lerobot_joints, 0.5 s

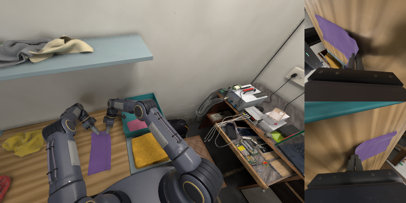R joints -22 89 6 40 10 69 -63, 515 183 831, -36 44 -82, -92 0 40, 2. L joints 15 81 -9 33 6 100 85, 536 255 811, -54 -41 -74, 81 0 -59, 3. Torso joints 559. Base. Camera 51 -20 1572, 65 -19 -73, -28 -96 0
{"right_j1.pos": -22.1, "right_j2.pos": 88.7, "right_j3.pos": 5.5, "right_j4.pos": 39.6, "right_j5.pos": 10.2, "right_j6.pos": 68.9, "right_j7.pos": -62.9, "right_grip.pos": 2, "left_j1.pos": 14.5, "left_j2.pos": 81.3, "left_j3.pos": -8.6, "left_j4.pos": 32.7, "left_j5.pos": 5.8, "left_j6.pos": 99.6, "left_j7.pos": 84.9, "left_grip.pos": 2, "t1.pos": 558.6, "forward.pos": 0.0, "left.pos": 0.0, "turn_left.pos": 0.0}

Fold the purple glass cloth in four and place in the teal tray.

{"right_j1.pos": -22.1, "right_j2.pos": 88.8, "right_j3.pos": 5.5, "right_j4.pos": 39.5, "right_j5.pos": 10.2, "right_j6.pos": 69.0, "right_j7.pos": -62.9, "right_grip.pos": 0, "left_j1.pos": 13.3, "left_j2.pos": 70.5, "left_j3.pos": -8.2, "left_j4.pos": 51.5, "left_j5.pos": 4.1, "left_j6.pos": 85.2, "left_j7.pos": 81.9, "left_grip.pos": 5, "t1.pos": 559.0, "forward.pos": 0.0, "left.pos": 0.0, "turn_left.pos": 0.0}
